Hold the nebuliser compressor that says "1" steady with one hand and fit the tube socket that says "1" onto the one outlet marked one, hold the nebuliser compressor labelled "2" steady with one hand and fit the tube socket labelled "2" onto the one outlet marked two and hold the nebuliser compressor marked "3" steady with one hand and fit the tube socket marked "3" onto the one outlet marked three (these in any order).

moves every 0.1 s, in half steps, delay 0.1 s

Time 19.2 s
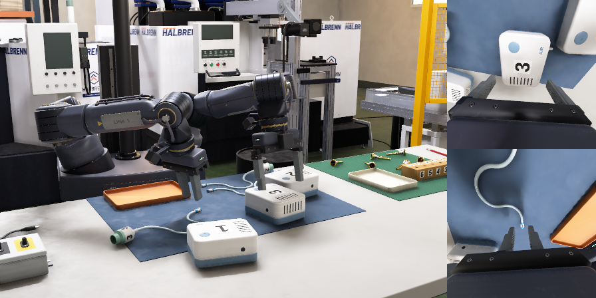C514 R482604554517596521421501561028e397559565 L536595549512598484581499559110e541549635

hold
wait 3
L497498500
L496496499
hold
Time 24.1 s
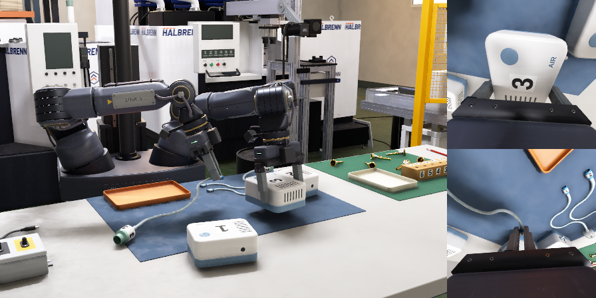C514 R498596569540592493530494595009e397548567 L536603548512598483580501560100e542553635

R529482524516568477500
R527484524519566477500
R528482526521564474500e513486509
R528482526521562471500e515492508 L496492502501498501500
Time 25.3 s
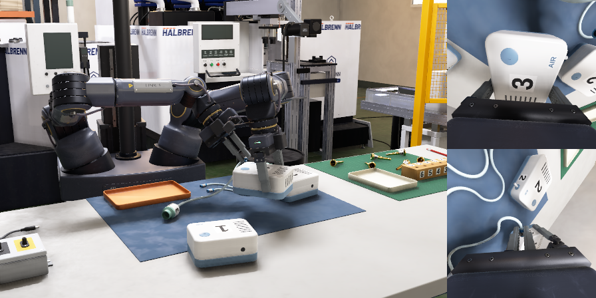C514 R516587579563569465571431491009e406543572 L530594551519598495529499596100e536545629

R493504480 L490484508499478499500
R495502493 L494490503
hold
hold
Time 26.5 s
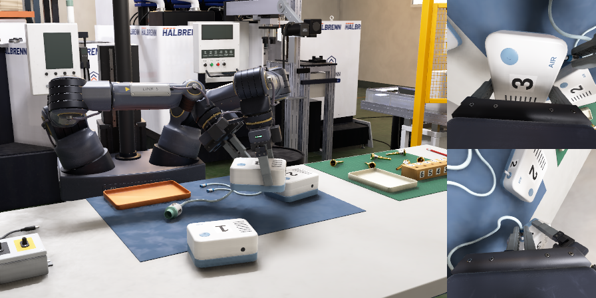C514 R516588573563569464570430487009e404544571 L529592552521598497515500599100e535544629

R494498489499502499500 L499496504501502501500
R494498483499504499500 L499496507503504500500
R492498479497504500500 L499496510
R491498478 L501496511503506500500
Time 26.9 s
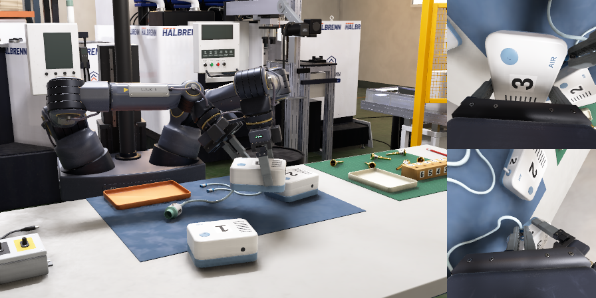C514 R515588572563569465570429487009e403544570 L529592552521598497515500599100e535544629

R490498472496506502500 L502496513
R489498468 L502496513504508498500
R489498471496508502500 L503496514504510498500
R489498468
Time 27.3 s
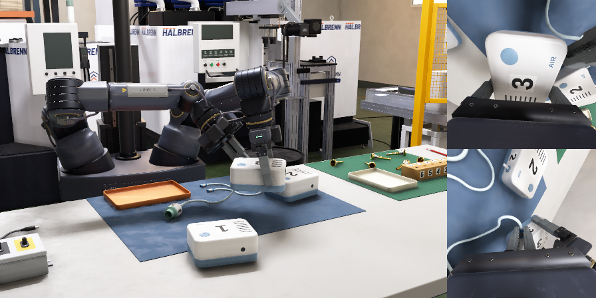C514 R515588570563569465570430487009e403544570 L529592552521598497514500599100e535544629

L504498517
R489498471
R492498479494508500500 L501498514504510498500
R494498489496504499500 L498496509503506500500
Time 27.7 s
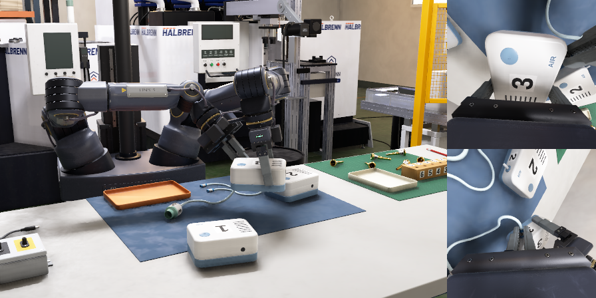C514 R515588570563569465570430487009e402544570 L529592552520598497514500599100e535544629

R497498497497502500500 L497496503500504500500
R499498504500500500500 L496496502500502500500
R500498508 L497496500
L497494500499500501500
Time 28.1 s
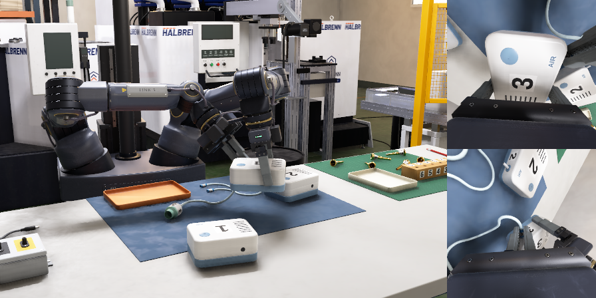C514 R515588570563569465570430487009e403544570 L529592552521598498515499599100e535544629

R499496504 L496494502
R497496503e500508497
L496496502500500500500
hold
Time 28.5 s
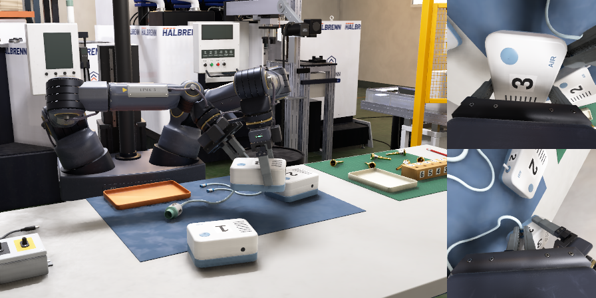C514 R515588571563569465570430487009e403544570 L529592552520598497515500599100e535544629

hold
hold
R499496501499500499515
hold
hold
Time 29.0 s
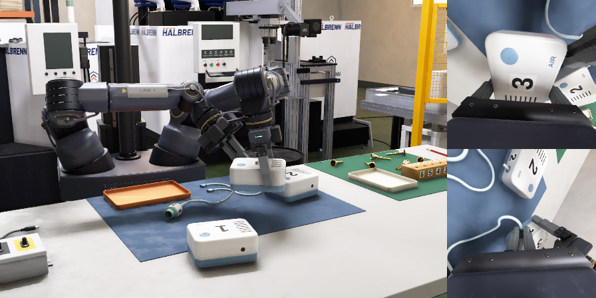C514 R515588571563569465570430487010e403545570 L529592552520598497515499599100e535544629

hold
hold
hold
R492494506
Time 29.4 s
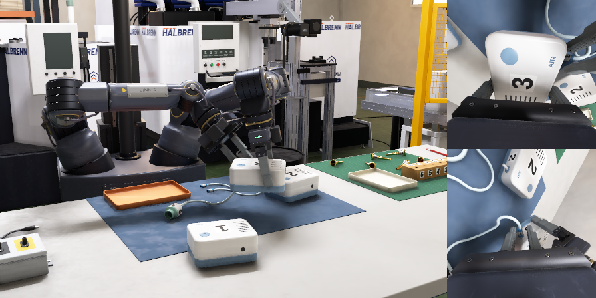C514 R515588571563569465570429487024e403545570 L529592552521598497515500599100e535544629

R484486512
R477472522
R472458531
R468448541 L497498500500504500500
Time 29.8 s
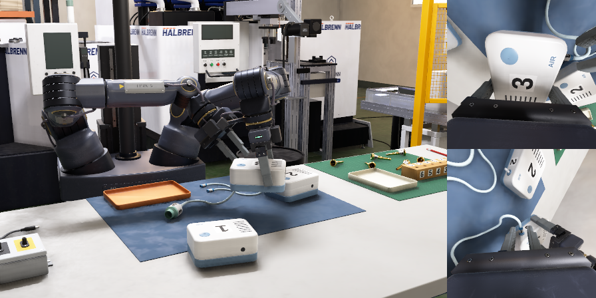C514 R512584574563569465569429487024e401542570 L529592552521598497515500599100e535544629

R465440550e485466511 L496504499500512500500
R472450542 L494520495500528503500
R485474522 L492542488500550503500e514534502
L492560482500564500500e517546502
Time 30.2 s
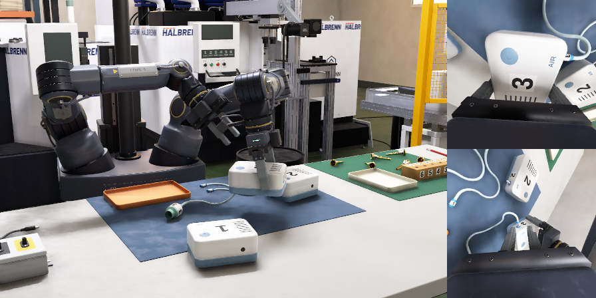C514 R506574582563569464569429487024e397535572 L528597550519598493535500594100e537547630

L492564482499562499500
L492550488499546499500
R497496503 L494534497500522500500
L496518502
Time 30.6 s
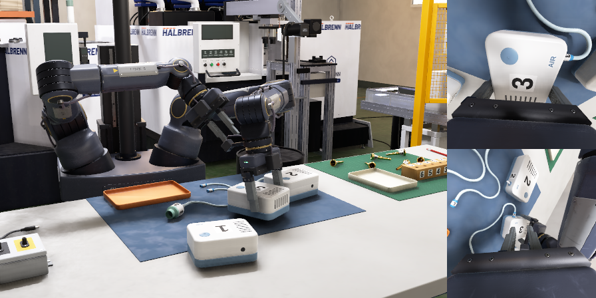C514 R507574582563569465570429487024e397535572 L528608547517598487563500578100e539553630

hold
L499502501500500500510
hold
hold
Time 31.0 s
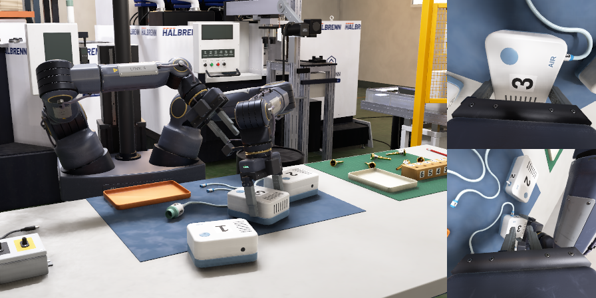C514 R507574582563569465570429487024e397535572 L527610547516598487563500577100e540554630

hold
hold
hold
L497490503
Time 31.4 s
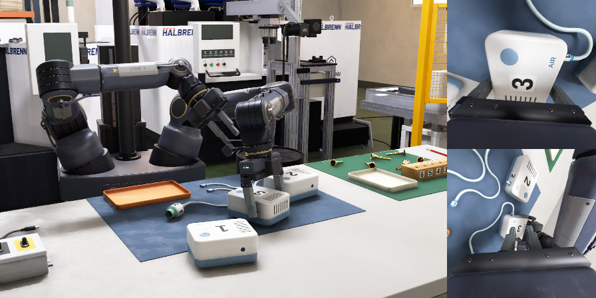C514 R507574582563569465570429487024e397535572 L528611547516598487563500578110e540554630

L497476503
L494456503e496486499
L493438505e493478499
L492426506e490468499
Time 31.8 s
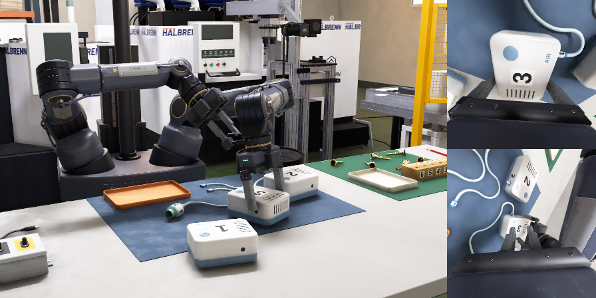C514 R507574582563569465570429487024e397535572 L527603548516598487563500578110e539551631

L492420506e487464499
L493434505
L494466503
hold
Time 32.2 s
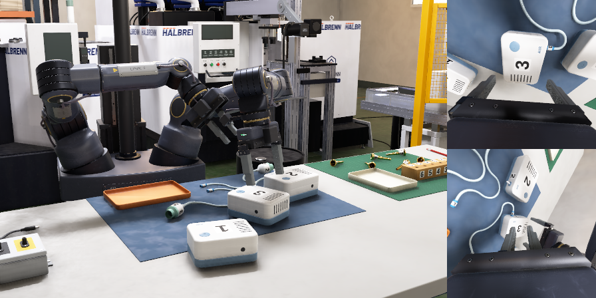C514 R507574582563569465570429487024e397535572 L526591549516598487563500578110e537545631

hold
hold
R495506506506504505500 L496494499495490506486
R492516512510510512500 L493490493488476516473
R489530517518518519500 L488484486483462528500
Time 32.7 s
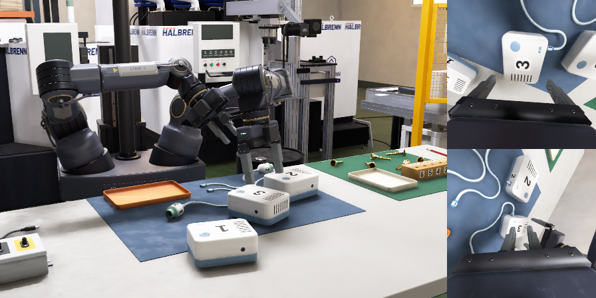C514 R506574582562570465570430485024e398535573 L526591548515598486561502579110e537545631

R486540525524524524500 L484478482478452536460e516516515
R483544525525530529500 L482476481478446542460e519522518
R481544526523532529500 L482476481481446545460e518522516
R481544529523532529500 L482476481484446547500e516520515
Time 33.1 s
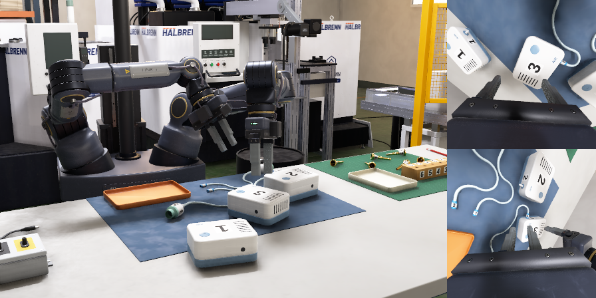C514 R504583587541586469577449461024e409535576 L523586544496596473525528593074e541548635

R480544528520532529500 L482476481488448549471e515520513
R481540526517534529500 L482474481490450550500e515524511
R481540526514534532500 L482474481492452550462
R481540526514534532500 L487480485496462543500
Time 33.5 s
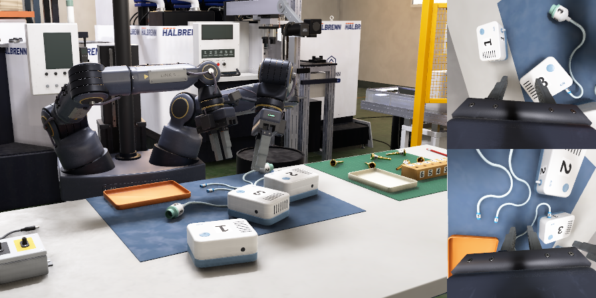C514 R501591592518595474574469440024e417537579 L520582540478589461483536592051e544551638

R480540528511534532500 L488484489497472533477
R479540526509536532500e554514536 L493490496498486517500
R481536526504532531503e553504543 L496494502499496504486
R484528521504526525500e541494541 L497496500
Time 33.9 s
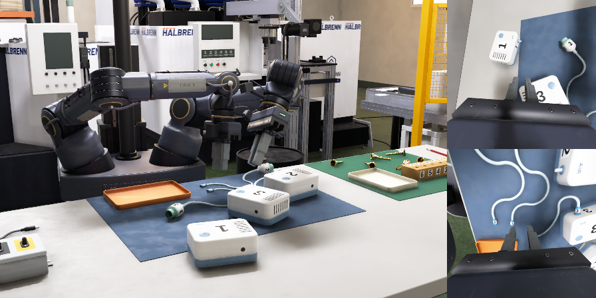C514 R497601598486597482558493419024e431540588 L518579538467582453457531585007e545554640

R489516515501518517500e528492531 L497498500
R493508507500510508500e516498518
hold
hold
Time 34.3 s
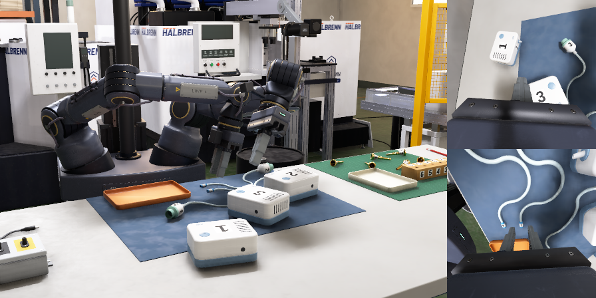C514 R495604600474595485549500413027e434540592 L518579538467582453457531585000e545554640

hold
hold
hold
R491518498500502500500e499498499
R487536494e497498497
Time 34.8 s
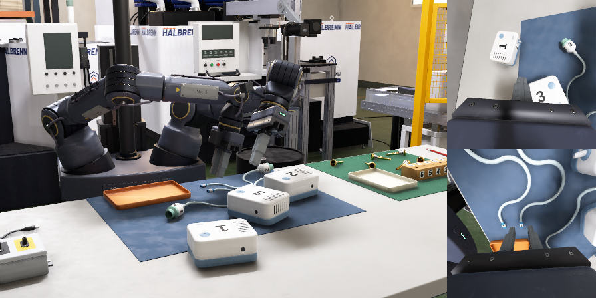C514 R495606600474595485549500413027e434539592 L518579538467582453457531585000e545554640

R485544492500502500500e497504494
R487540494
R490530496
R493518499
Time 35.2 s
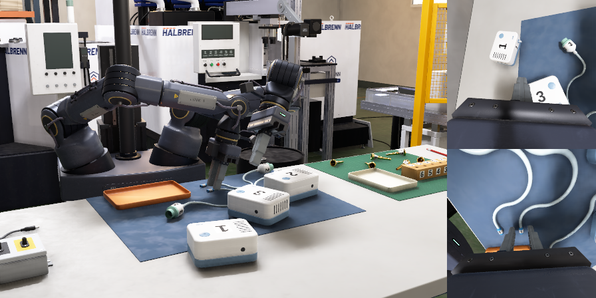C514 R493614599473595486548500412027e434540591 L518579538467582453457531585000e545554640

R496506502
hold
hold
R497498500500500500473
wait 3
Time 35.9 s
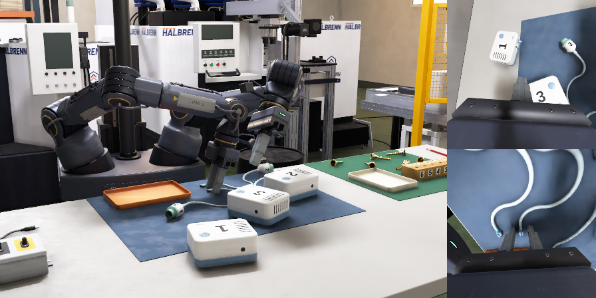C514 R492615598474595486548500412027e433541591 L518579538467582453457531585000e545554640

hold
hold
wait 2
R496496502
R496474502
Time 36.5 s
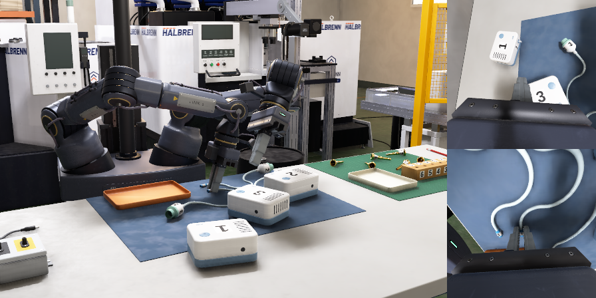C514 R492615598473595486548500412009e433541591 L518579538467582453457531585000e545554640

R499452501
R499438501e495464517
R499442501e495456526
R497462500e498468520
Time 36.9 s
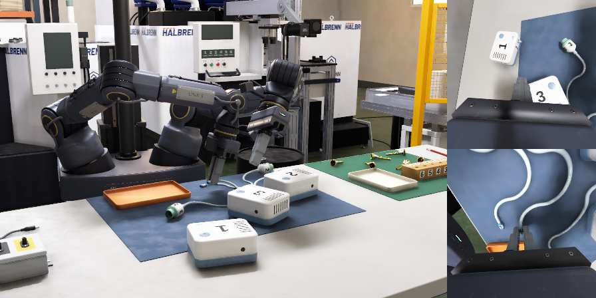C514 R492607598474595486548500412009e432536592 L518579538467582453457531585000e545554640

hold
hold
hold
R497492489501492499500 L499510483499498501500
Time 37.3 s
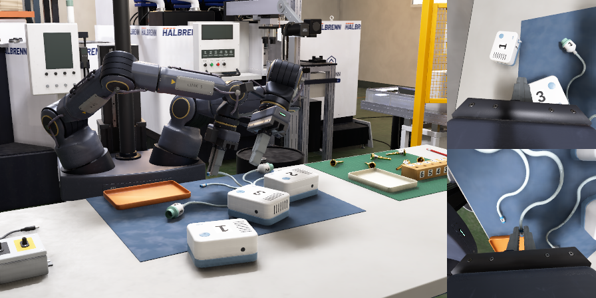C514 R492603598473595486548500412009e432532595 L518579538467582453457531585000e545554640

R497486470503480497500 L500526462500496503500
R494474438508458494500 L503546435499492504500e475532447
R490466413510440492500 L503556416497490506500e463542431
R483466397510432492500 L506566408497490506500e453544427
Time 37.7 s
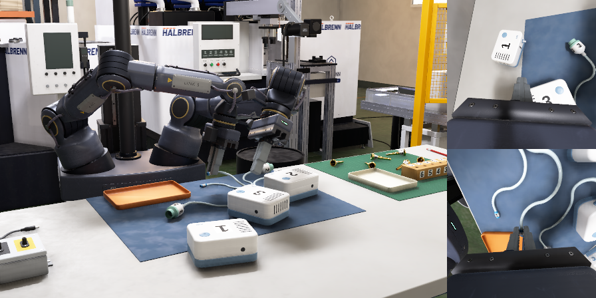C514 R492600592477596485561502421009e428531592 L519584530466581452454530583000e543557634

R477476398507432493500 L503564414497490506500e446540426
R466486395504432493500 L501562428497492503500
R457496401503434494500 L496556448499494501500
R453498403498436496500 L493548466497496500500
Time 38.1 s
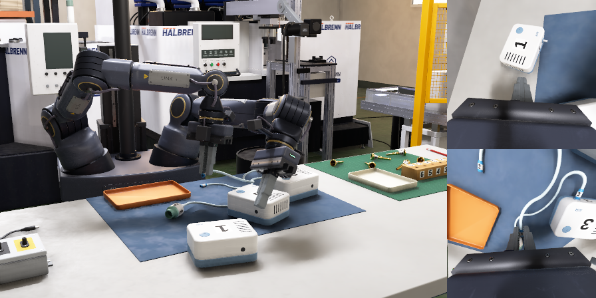C514 R488595570491598482591501458009e415530583 L520598513466579449447529580000e532566620

R453502400498436496500e427516458 L488544478
R453502403496438496500e430522461 L481530488499498501500
R450504403494438497500 L473518494500496503500
R450502403491438498500 L463508504500492508500
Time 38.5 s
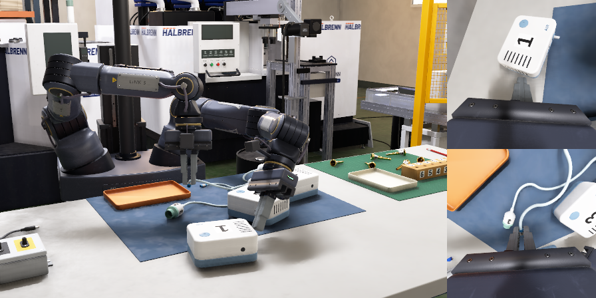C514 R478596549503598480600498503009e400532574 L518607507466578448446529579000e528570615

R452500402491438498500 L459504512499488516500
R453502400489438498500 L450504514501488520500
R453502403487440496500e451536477 L448504512502488521500e511524515
R464502429489454498500 L448504509502488521500e507526507
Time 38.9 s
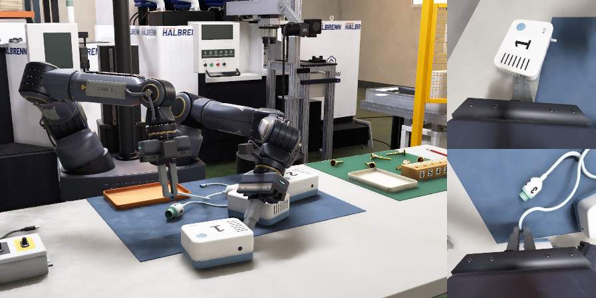C514 R469596529514596477589498546009e387536570 L511608508463575445437524574000e532572619

R477500454493470499500 L449506508502486521500
R492498482496486499500 L449506505502488521500
R494498495 L446506505504490522500
L441506503504490522500
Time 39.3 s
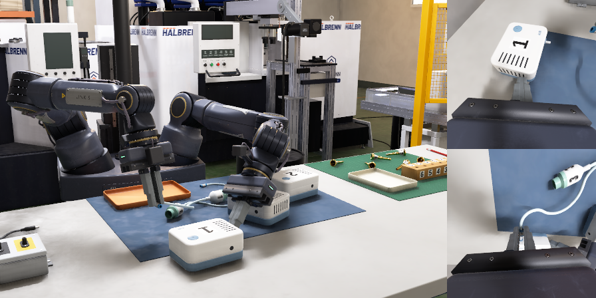C514 R464597518521595476575500566009e381541567 L503610509458570442426512567000e534577622

L443502503504490520500
L457498499504492517500
L469496499502494513500
L487490505500496508500
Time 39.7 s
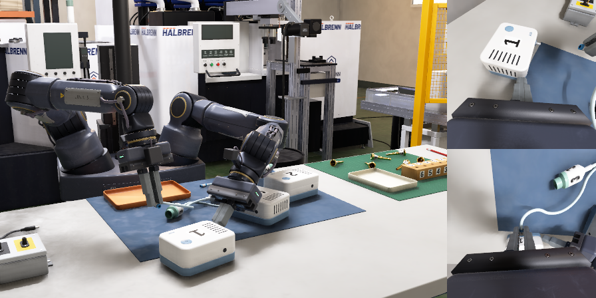C514 R464597518521595476576500566009e381541567 L494611510454566441422501562000e534578621

R497498503 L502478513500498503517e506502505
L509450514500500500500
L507430507500502500540
L495430476499506499540
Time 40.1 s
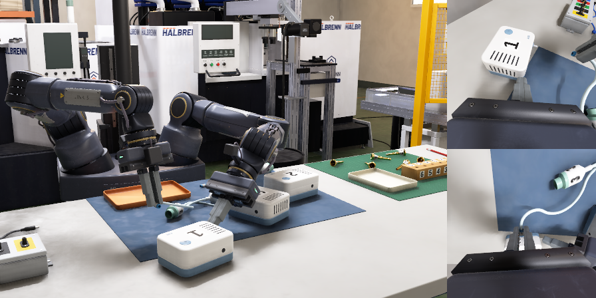C514 R463597518521595476576500566009e381541567 L493606511453565440421498561002e535578623

L481454447499508499540
L472474436499510499540
L475486447499508499540
L486492471499504499540
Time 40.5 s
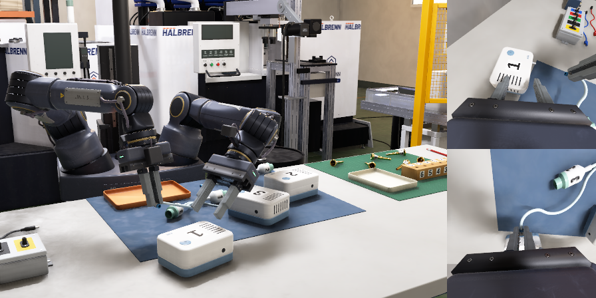C514 R464597518521595476576500566009e381541567 L490596501449564443424499566067e523570611

R500498503 L494496492499502499536
hold
hold
L510498498494500503500
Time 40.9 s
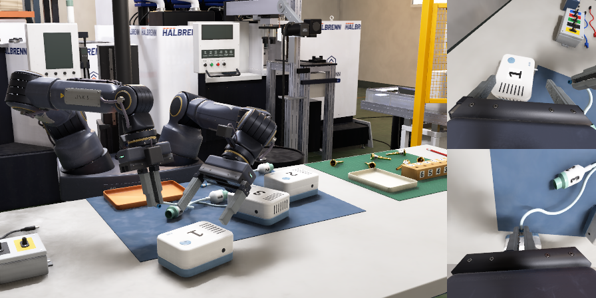C514 R464597518521595476576500566009e381541567 L489595498449564443426500567110e521570609

L520498493492502506500
L525504490490502508500
L517512491490502508500
L507526490
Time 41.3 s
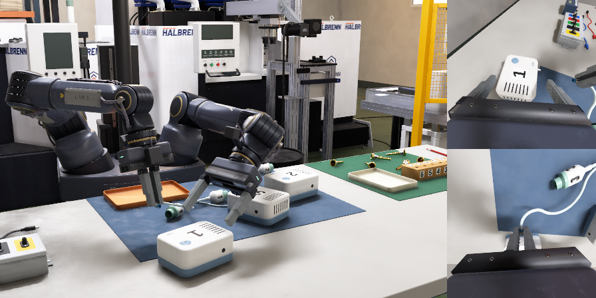C514 R464597518521595476576500566009e381541567 L492595497446560441426500568110e520572609

L495536490
L487540488
L487540491
L488534492
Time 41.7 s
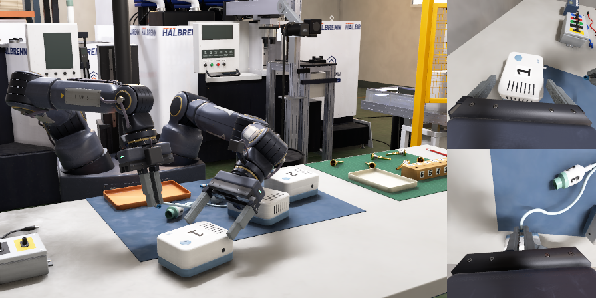C514 R464597518521595476576500566009e381541567 L492602494444557440427500568110e518576608

L493526496
L493512499
hold
hold
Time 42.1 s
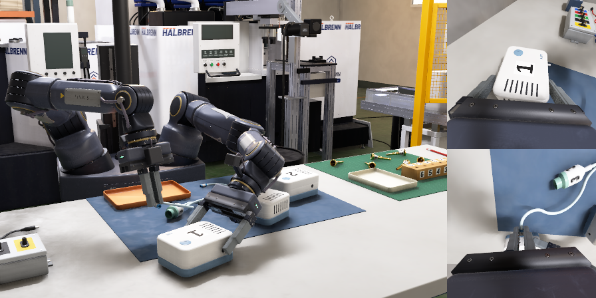C514 R464597518521595476576500566009e381541567 L491608492445557440427500568110e515578606

L500498503500500500460
L500498503500500500460
L499498504500500500460
hold
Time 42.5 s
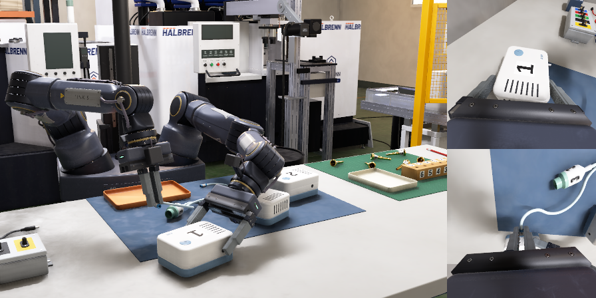C514 R464597518521595476576500566009e381541567 L491608492444557440427500568110e515578606

L500498503500500500460
L500498503500500500490
L500496503500500500490
L500488503500500500490
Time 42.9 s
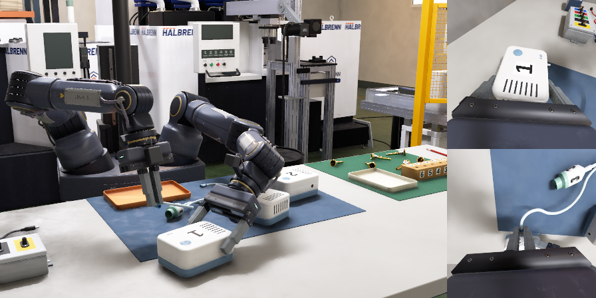C514 R464597518521595476576500566009e381541567 L490608492444557440427500568103e515578606

L500480503
L499478501e491498498
hold
L499492504
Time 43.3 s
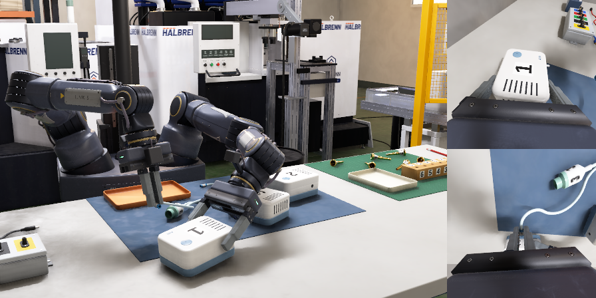C514 R464597518521595476576500566009e381541567 L491606492445558440427500568103e514577605

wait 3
L499494504
hold
R500502503 L500498508
R501508501 L502500513499502501500
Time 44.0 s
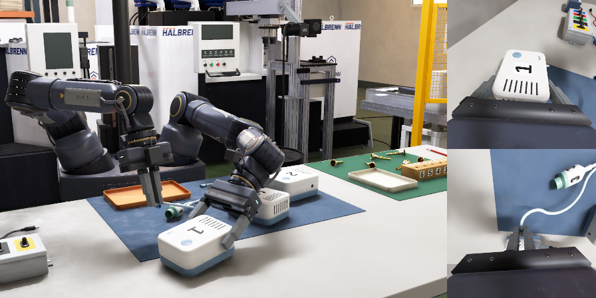C514 R464597518521595476576500566009e381541567 L491605492444558440427500568102e514577606

R507518501501500501500 L505506521499504501500
R511526499 L507508528500508500500
R513528498500502500500 L511506535500510500500
R511528497 L512500538500510500500
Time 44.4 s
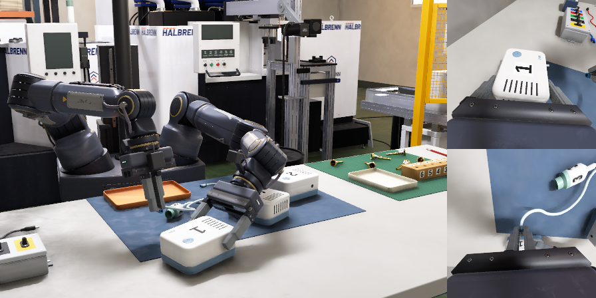C514 R466601517520595477576500565009e384543567 L492607496442557442429501571102e520580609

R510522495500502500500 L512498541500510500500
R510518492 L510498539500510500500
R511512491 L510500534501510501490
R511508491 L506500529501508501490
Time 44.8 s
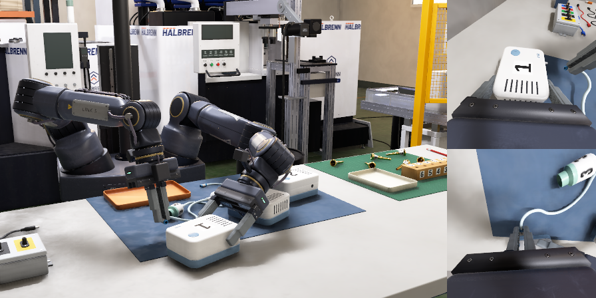C514 R467605516520595477576500564009e386545566 L494607502439556444433501574100e525582613

R507504493 L504500520500506500490
R503502494 L500500508501504499490
hold
R501498501
